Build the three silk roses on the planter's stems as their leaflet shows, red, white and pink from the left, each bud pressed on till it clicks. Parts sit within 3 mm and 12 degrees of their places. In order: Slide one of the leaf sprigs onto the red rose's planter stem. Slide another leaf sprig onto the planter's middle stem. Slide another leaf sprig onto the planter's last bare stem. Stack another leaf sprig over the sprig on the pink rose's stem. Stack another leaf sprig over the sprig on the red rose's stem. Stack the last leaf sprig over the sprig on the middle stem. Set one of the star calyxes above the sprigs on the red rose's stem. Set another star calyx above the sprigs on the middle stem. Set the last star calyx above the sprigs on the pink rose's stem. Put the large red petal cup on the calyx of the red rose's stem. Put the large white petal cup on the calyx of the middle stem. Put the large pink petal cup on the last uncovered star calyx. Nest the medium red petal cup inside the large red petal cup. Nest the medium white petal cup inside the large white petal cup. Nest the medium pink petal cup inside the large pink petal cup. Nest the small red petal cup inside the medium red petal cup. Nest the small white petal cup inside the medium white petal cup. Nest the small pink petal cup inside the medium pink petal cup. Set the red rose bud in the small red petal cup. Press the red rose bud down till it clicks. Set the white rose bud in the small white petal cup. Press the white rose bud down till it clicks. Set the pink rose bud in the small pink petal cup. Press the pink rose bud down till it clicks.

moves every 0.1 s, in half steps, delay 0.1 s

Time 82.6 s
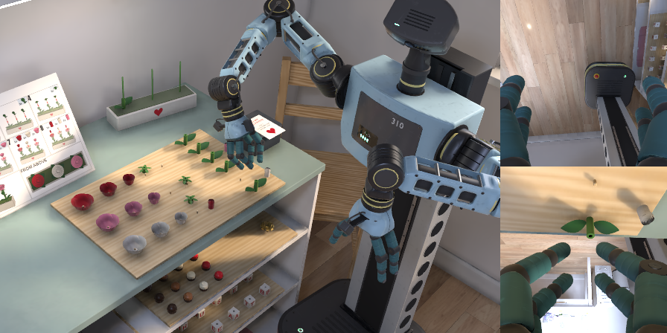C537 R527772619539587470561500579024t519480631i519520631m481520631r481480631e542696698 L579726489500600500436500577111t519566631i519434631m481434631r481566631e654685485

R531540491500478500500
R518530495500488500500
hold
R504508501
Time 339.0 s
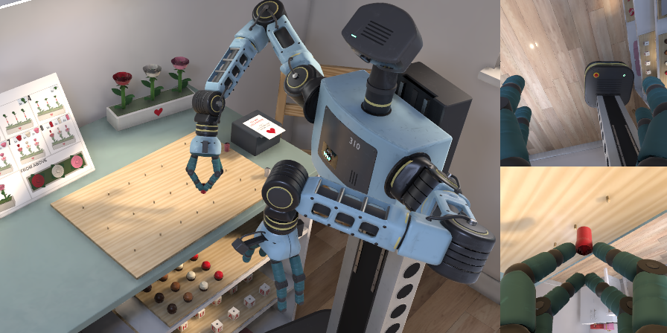C537 R490772596497587451600500492015t518485631i519517631m481508631r481494631e536689676 L531721464500600500452500588111t519566631i519434631m481434631r481566631e604679446

R387444539498548500500
R389444543500548500500
R390446549500548502500
R393446556500550502500
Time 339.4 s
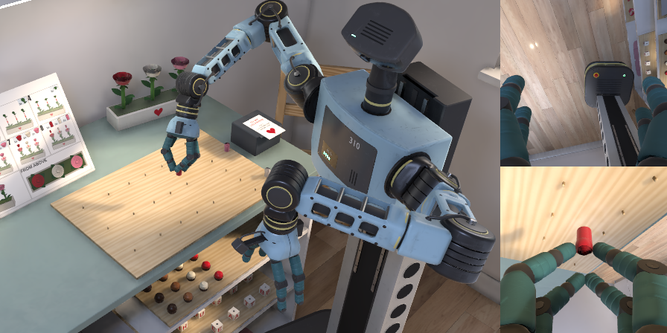C537 R471763603484587453594499466015t518485631i519517631m481508631r481494631e535690676 L531721464500600500452500588111t519566631i519434631m481434631r481566631e604678446

R399448566500550502500
R406450575500550502500
R413450584500548502500
R421452595500548502500
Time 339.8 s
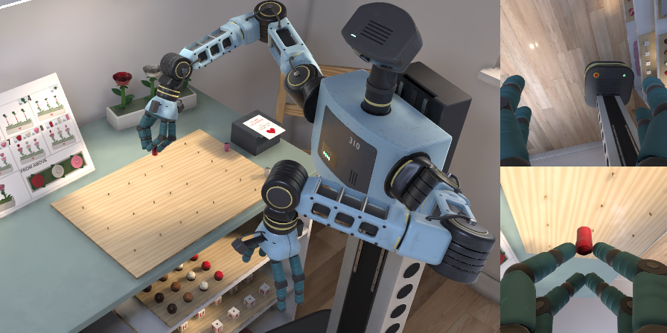C537 R455755613473587458583499444015t518485631i519517631m481508631r481494631e534690676 L531721464500600500452500588111t519566631i519434631m481434631r481566631e604678446

R428454602500548502500e500500500
R437458608502550500500e504500501
R446460613502550502500
R455464620502550502500
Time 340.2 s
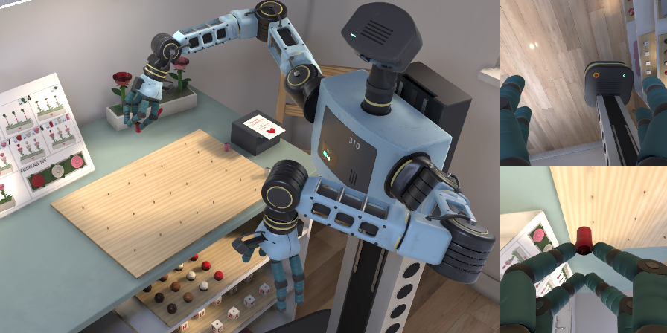C537 R441747632461587469561499421015t518485631i519517631m481508631r481494631e534690676 L531721464500600500452500588111t519566631i519434631m481434631r481566631e604679446

R462466623502548502500
R468470626500548502500
R473472627500550502500
R475476629502550500500
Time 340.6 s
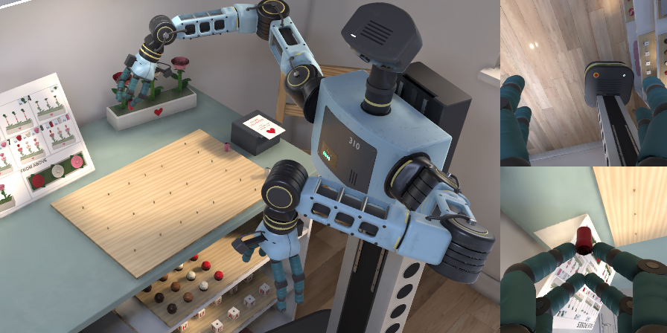C537 R435742650455587479540499409015t518485631i519517631m481508631r481494631e535689676 L531721464500600500452500588111t519566631i519434631m481434631r481566631e604679446

R475480631502550500500
R475486631502548500500e483512496
R473490629502548502500
R468496626502548502500
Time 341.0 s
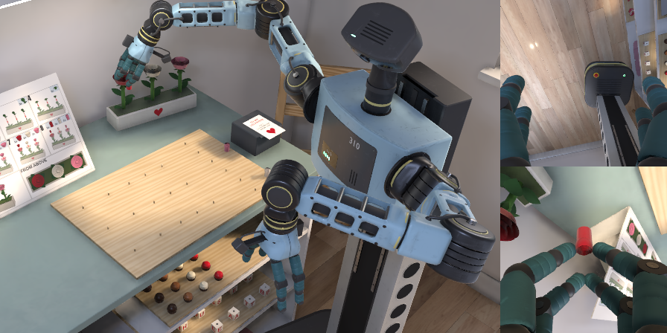C537 R430738672451587492513499401015t518485631i519517631m481508631r481494631e534688675 L531721464500600500452500588111t519566631i519434631m481434631r481566631e604679446

R463504621502548502500
R465514602502542500500
R471524579504534499500
R481524549504522499500
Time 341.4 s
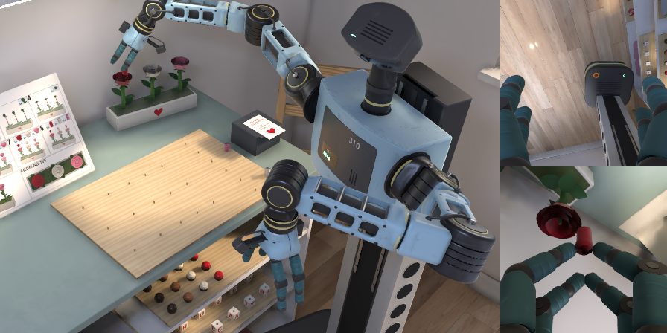C537 R424739694451587506485498401015t518485631i519517631m481508631r481494631e525695672 L531721464500600500452500588111t519566631i519434631m481434631r481566631e604679446

R492522526
R500512510502506502500
hold
hold
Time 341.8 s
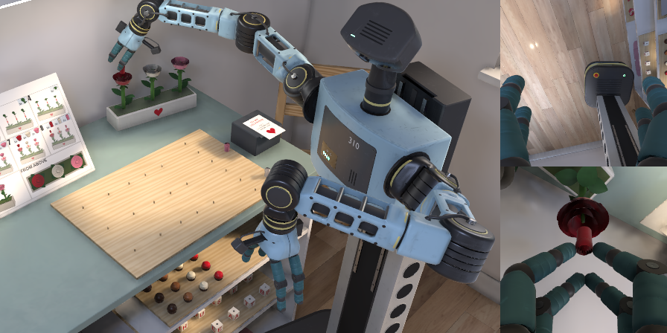C537 R422742699451587511477499403015t518485631i519517631m481508631r481494631e522697672 L531721464500600500452500588111t519566631i519434631m481434631r481566631e604679445

hold
R502502500
R502506500
R502512500
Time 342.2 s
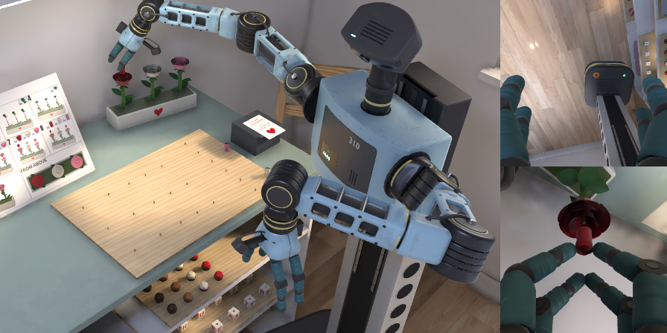C537 R422743699451587511477500403015t518485631i519517631m481508631r481494631e522697672 L531721464500600500452500588111t519566631i519434631m481434631r481566631e604679446

R504516499
R504516499
R504514499
R504510499
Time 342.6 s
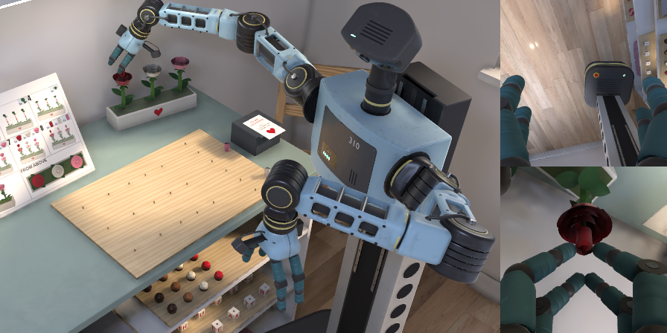C537 R422745699451587511477500403015t518485631i519517631m481508631r481494631e522698672 L531721464500600500452500588111t519566631i519434631m481434631r481566631e604679446

R504506499
hold
hold
hold
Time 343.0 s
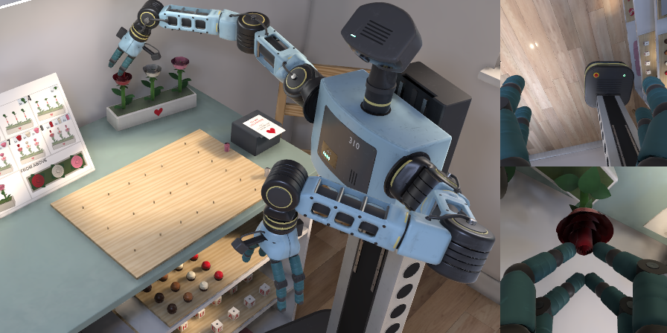C537 R422747699451587511477500403015t518485631i519517631m481508631r481494631e522698672 L531721464500600500452500588111t519566631i519434631m481434631r481566631e604679446

hold
hold
R504498497
hold
R504496497
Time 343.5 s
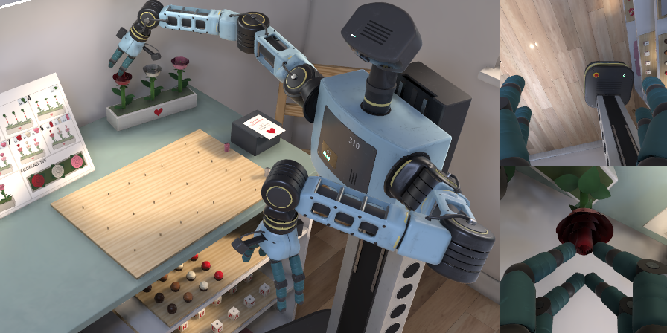C537 R422747699451587511477500403015t518485631i519517631m481508631r481494631e523698672 L531721464500600500452500588111t519566631i519434631m481434631r481566631e604679446

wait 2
Rt500501500i500498500m500499500r500501500
Rt501500500i500499500m500499500r500499500
Rt500498500i500502500m500502500r500498500
Rt500496500i500505500m500504500r500496500
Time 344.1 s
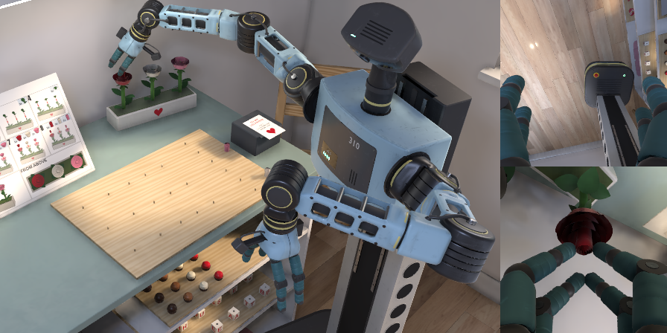C537 R422747699451587511477500403016t519485631i519517631m481508631r481494632e523697672 L531721464500600500452500588111t519566631i519434631m481434631r481566631e604679446

Rt500492500i500508500m500512500r500488500
Rt500496500i500505500r500487500
Ri500499500
hold
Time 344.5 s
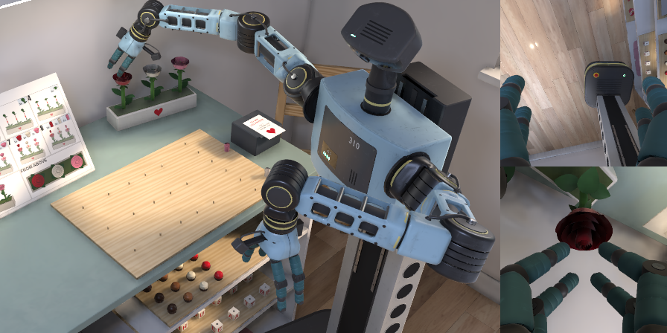C537 R422747699451587511477500403028t519479631i519523631m481518632r481483632e523697672 L531721464500600500452500588111t519566631i519434631m481434631r481566631e604679446

Ri500498500
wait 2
R504492499
R504484501
R506478511
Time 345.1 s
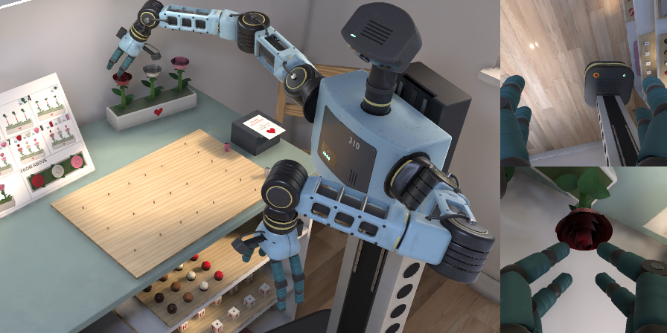C537 R422747699451587511477500403025t519479631i519521631m481520632r481479632e523697672 L531721464500600500452500588111t519566631i519434631m481434631r481566631e604679446

R509476519
R510482525
R509490523
R506496515502500500500
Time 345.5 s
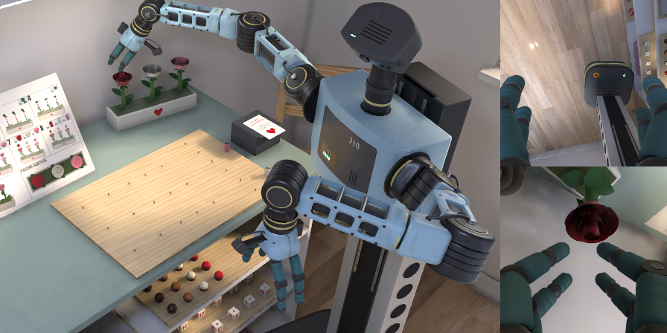C537 R423744702451587511477500403025t519479631i519521631m481521632r481479632e523697672 L531721464500600500452500588111t519566631i519434631m481434631r481566631e604679446

R505498507
hold
hold
hold
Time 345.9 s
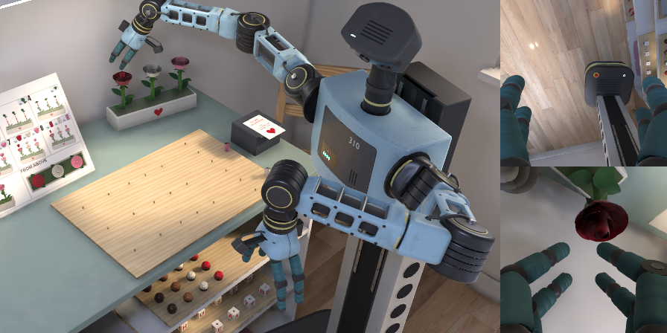C537 R423743704451587512477500403025t519479631i519521631m481521632r481479632e522698671 L531721464500600500452500588111t519566631i519434631m481434631r481566631e604679446

R504502499
R502506500
R502510500
R502512500
R500512502
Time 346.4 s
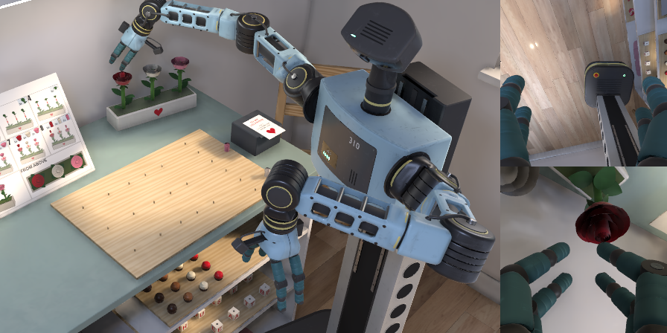C537 R423745704451587512477500403025t519479631i519521631m481521632r481479632e522698671 L531721464500600500452500588111t519566631i519434631m481434631r481566631e604679446

R500512502
R498518502
R499520504500500500500
R497522505
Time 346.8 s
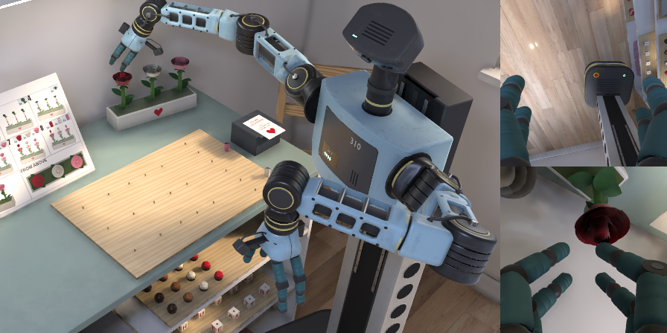C537 R423745704451586511477500403024t519479631i519519630m481521632r481479632e521699671 L531721463500600500452500588111t519566631i519434631m481434631r481566631e604678446

R497522505i500502502
hold
Ri500503503
hold
Ri500504504
R499516506i500505504
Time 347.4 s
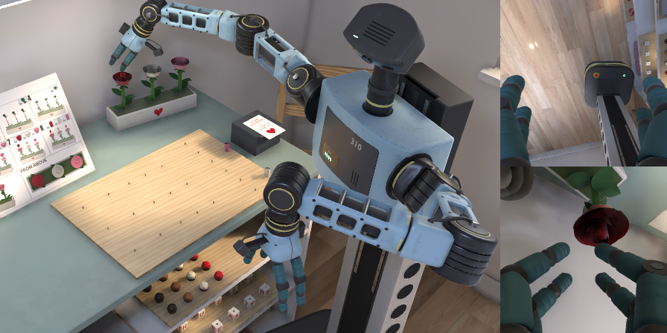C537 R423746704451586510477499403023t519479631i519518629m481521632r481479632e521699671 L531721463500600500452500588111t519566631i519434631m481434631r481566631e604679446

R499512504
R500502502i500506504
R502494500
R502488500
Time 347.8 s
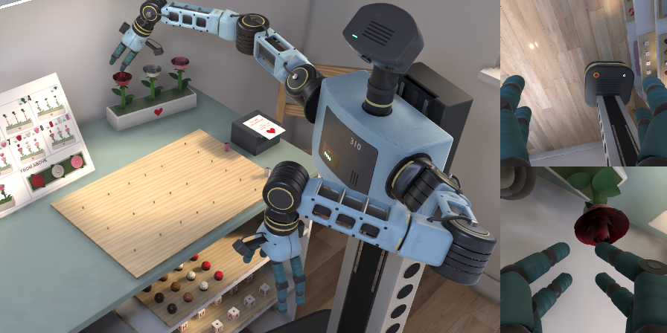C537 R423745704451587511477499403024t519479631i519519632m481521632r481479632e521699671 L531721464500600500452500588111t519566631i519434631m481434631r481566631e604679446

R502486500
R504486497i500504500
Ri500499498
Ri500497498
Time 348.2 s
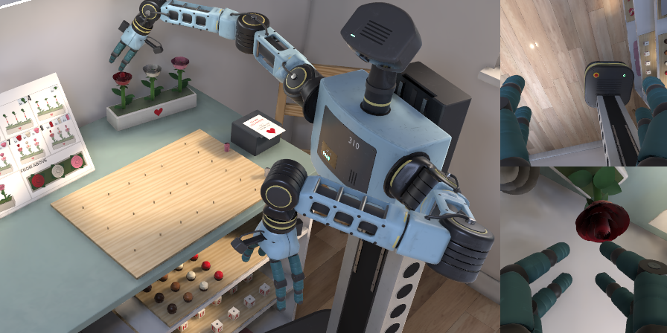C537 R423743704451587511477500403029t519479631i519524633m481521632r481479632e522698671 L531721464500600500452500588111t519566631i519434631m481434631r481566631e604679446

Ri500497498
hold
hold
R502498498t500489500i500511500m500512500r500488500
R501500496t500482500i500518500m500519500r500482500
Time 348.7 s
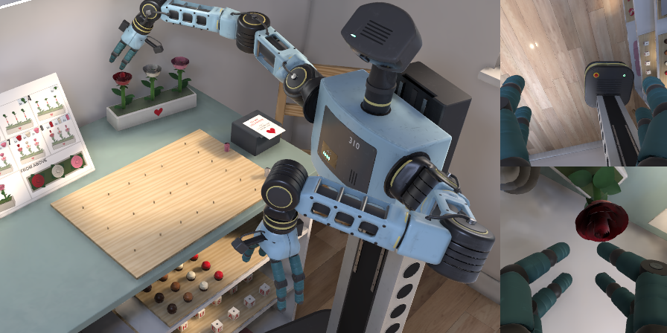C537 R423743704451587511477500403026t519479631i519521631m481521632r481479632e522697671 L531721464500600500452500588111t519566631i519434631m481434631r481566631e604679446

R501502492
R500504490r500490499
R500504488
R502504488
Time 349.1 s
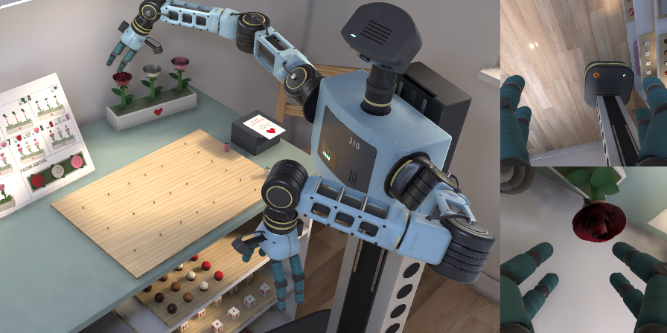C537 R423744703451587512477500403060t519462631i519538631m481538632r481462631e522697671 L531721464500600500452500588111t519566631i519434631m481434631r481566631e604679446

R502502488
R502502488
R500502488
R500504488
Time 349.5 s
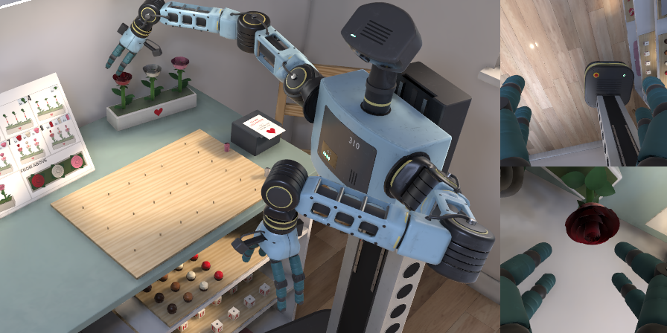C537 R422745701451587512477500403061t519461631i519538631m481539632r481461631e523697672 L531721464500600500452500588111t519566631i519434631m481434631r481566631e604679446

R500508490
R501514492
R503524493
R503532495
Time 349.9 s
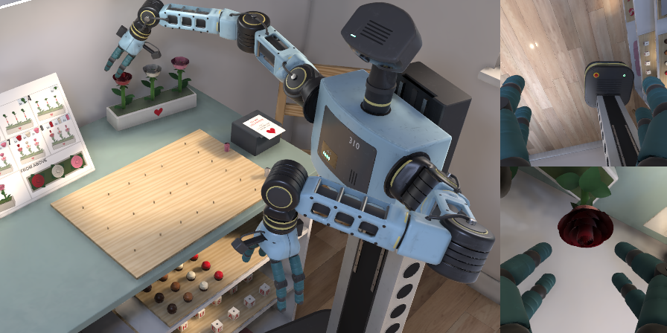C537 R422746699451587512477500403061t519461631i519538631m481539632r481461631e523697672 L531721464500600500452500588111t519566631i519434631m481434631r481566631e604679446

R504530497
R504524499
R504514499
hold
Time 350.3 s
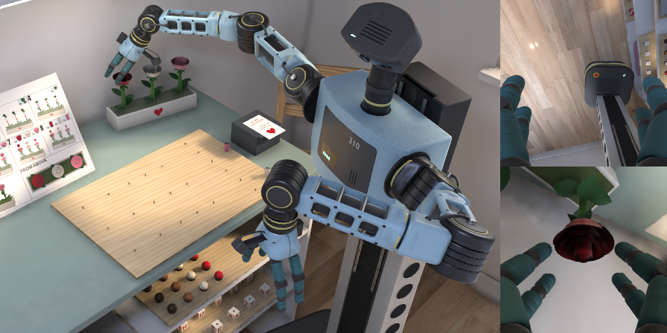C537 R422751699451587511477500403061t519461631i519539631m481539632r481461631e523698672 L531721464500600500452500588111t519566631i519434631m481434631r481566631e604679446

hold
hold
Rt500505500i500495500m500494500r500505500
Rm500490500
Rt500505500i500495500m500495500r500505500
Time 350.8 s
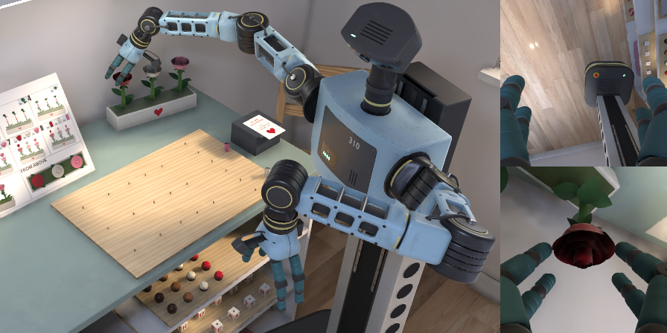C537 R422752699451587511477500403059t519462631i519538631m481538632r481462631e523698672 L531721464500600500452500588111t519566631i519434631m481434631r481566631e604679446

Rt500505500i500495500m500495500r500505500
Rt500505500i500495500m500497500r500505500
Rt500501500i500499500m500499500r500501500
Rt500501500i500497499m500498499r500501500
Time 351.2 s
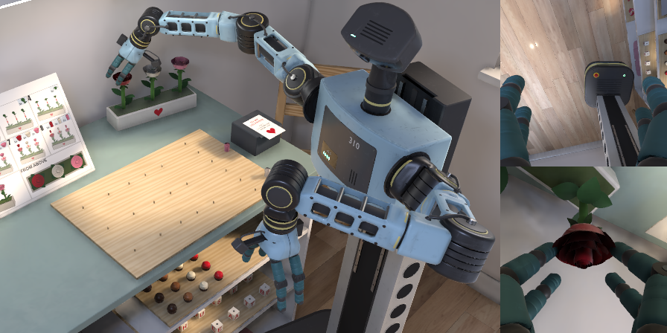C537 R422752699451587511477500403050t519467631i519534631m481531632r481468631e523698672 L531721464500600500452500588111t519566631i519434631m481434631r481566631e604679446

Rm500498499
hold
hold
R502496500
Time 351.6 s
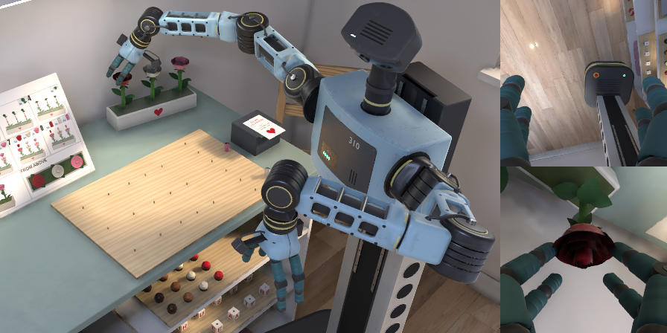C537 R422752699451587511477500403050t519467631i519534631m481529631r481468631e523698672 L531721464500600500452500588111t519566631i519434631m481434631r481566631e604679446

R502494500
R502492498
R504492497
hold
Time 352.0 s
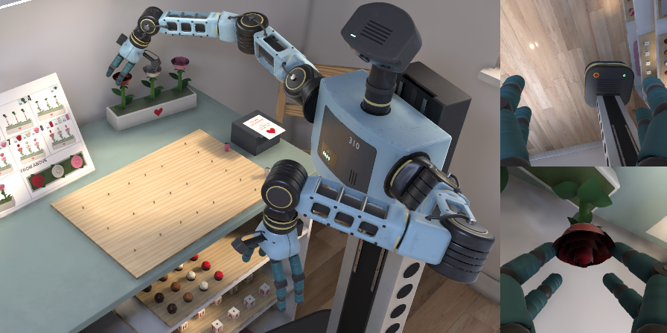C537 R422752699451587511477500403051t519467631i519534631m481529631r481468631e522698672 L531721464500600500452500588111t519566631i519434631m481434631r481566631e604679446

hold
hold
R504498499t500501500i500499500
R504500499t500501500i500499500
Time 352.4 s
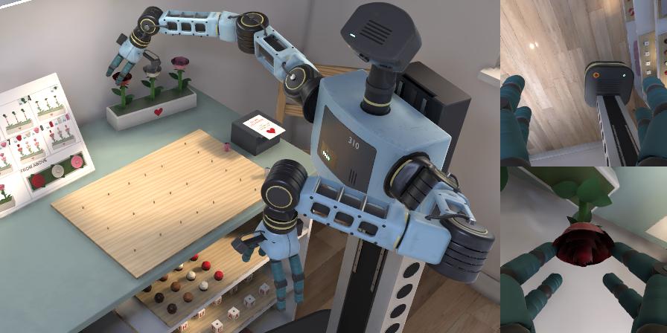C537 R422752699451587511477500403051t519467632i519534631m481529631r481468631e523698672 L531721464500600500452500588111t519566631i519434631m481434631r481566631e604679446

R504502499t500498500i500502500m500502500r500498500
Rt500495500i500504500m500505500r500495500
Rt500495500i500505500m500505500r500495500
Rt500497500i500502500m500507500r500495500
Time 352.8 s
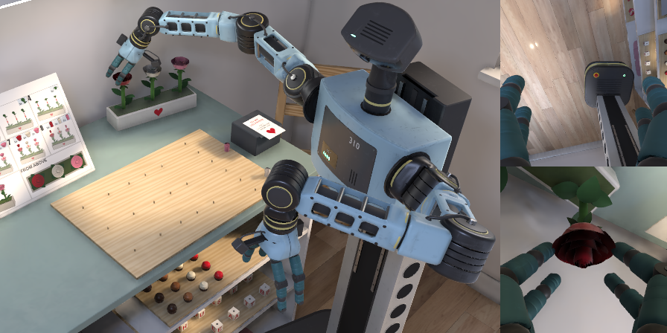C537 R422752699451587511477500403057t519463632i519536631m481531631r481466631e522698672 L531721464500600500452500588111t519566631i519434631m481434631r481566631e604679445

Ri500501500
Rm500504500
R504488497
R504474497
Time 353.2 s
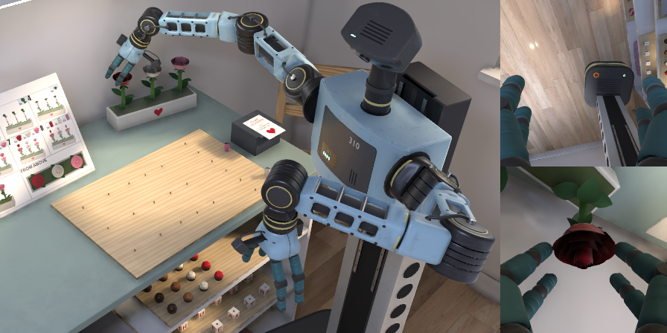C537 R422752699451587511477500403060t519462632i519538631m481537631r481462631e522698672 L531721464500600500452500588111t519566631i519434631m481434631r481566631e604679446

R511454494
R526432486
R546422473e553450518
R569426459
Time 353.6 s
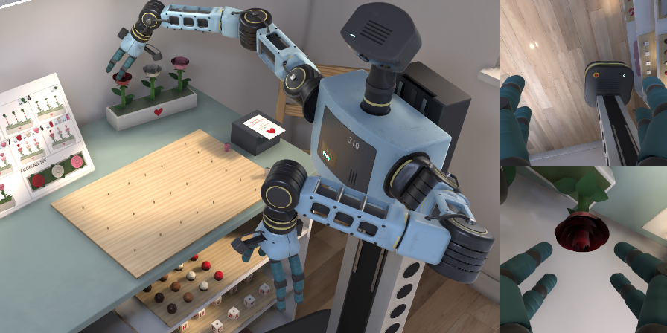C537 R425743697451586512477500403060t519462632i519538631m481537631r481462631e527693673 L531721464500600500452500588111t519566631i519434631m481434631r481566631e604679446

R576444454
R569464461
R548482473
R528492484
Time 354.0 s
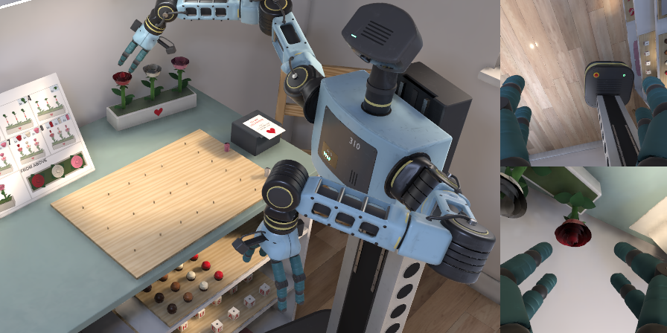C537 R435736690451586512477501403060t519462632i519538631m481537631r481462631e539683675 L531721464500600500452500588111t519566631i519434631m481434631r481566631e604679446

hold
hold
hold
R504498499
B499500501
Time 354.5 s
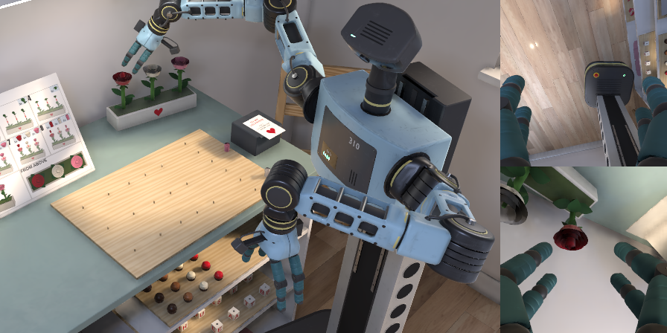C537 R437736690451587512477500403060t519462632i519538631m481537631r481462631e540683675 L531721464500600500452500588111t519566631i519434631m481434631r481566631e604679446

B493497505
B480493513
B466488523
B456484530
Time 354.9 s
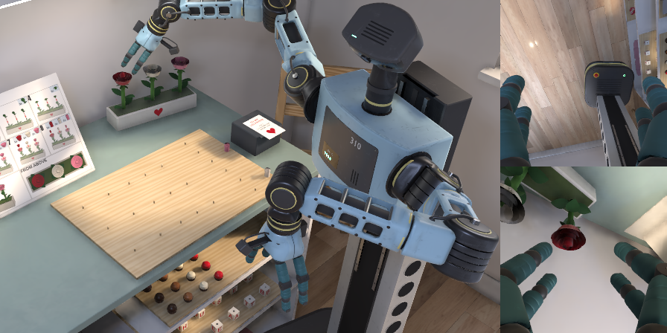C537 R436736688451587511479501402060t519462632i519538631m481537631r481462631e541683677 L534721465501600501450500587111t519566631i519434631m481434631r481566631e609679449

B449481535
B445480537
B446481537
B452483533
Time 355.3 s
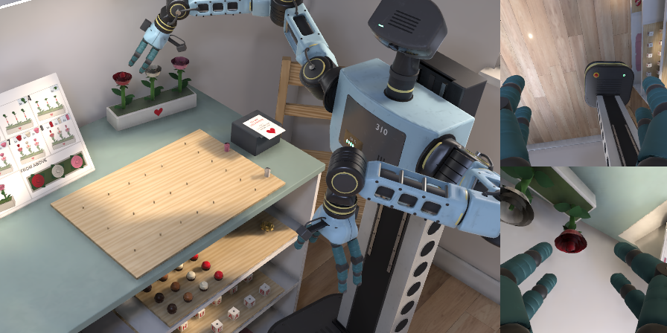C537 R442735690450586505490500400060t519462632i519538631m481537631r481462631e545683691 L565720479500600500440500580111t519566631i519434631m481434631r481566631e643679473

B461486527
B473490519
B486495510
hold
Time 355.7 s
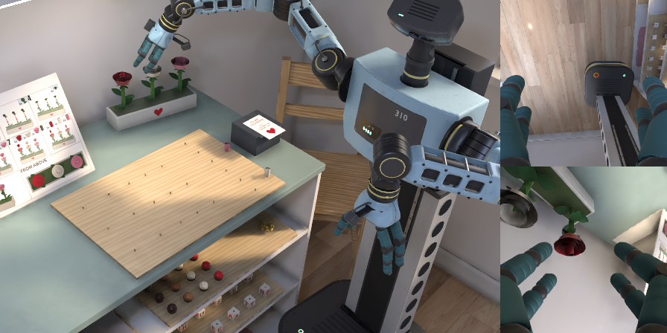C537 R444735691450586501497500400060t519462632i519538631m481537631r481462631e547683697 L581720489500600500435500576111t519566631i519434631m481434631r481566631e656679485

hold
hold
hold
hold
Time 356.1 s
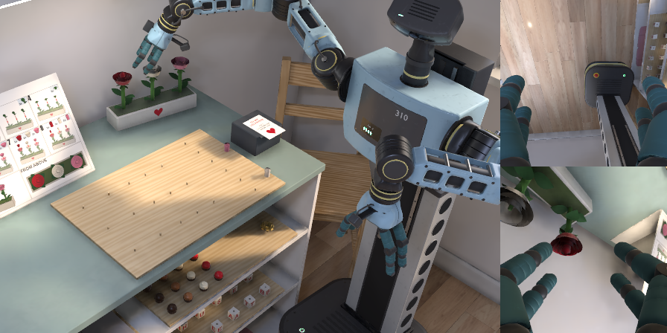C537 R443736689450587501498500400060t519462632i519538631m481537631r481462631e547683697 L581721488500600500435500576111t519566631i519434631m481434631r481566631e657679486

hold
hold
hold
R509498493500494500500t500508499i500492500m500492500r500508500
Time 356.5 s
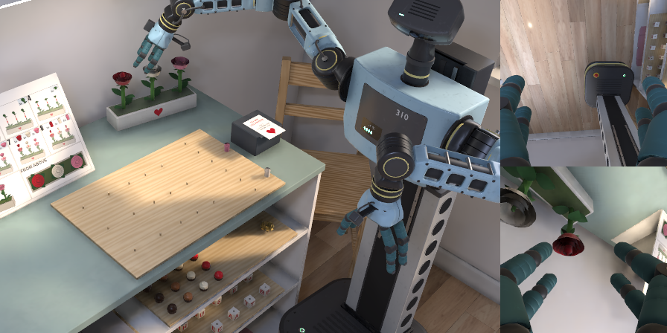C537 R443736690450587501498500400060t519462632i519538631m481537631r481462631e547683698 L582720489500600500435500576111t519566631i519434631m481434631r481566631e657679486

R521498489500488500500t500512499i500488500m500488500r500512500
R535500479500476500500t500512500i500488500m500488500r500512500
R548502469500466500500t500502500i500498500m500499500r500502500
R556506457500458500500t500502500i500497500m500497500r500503500
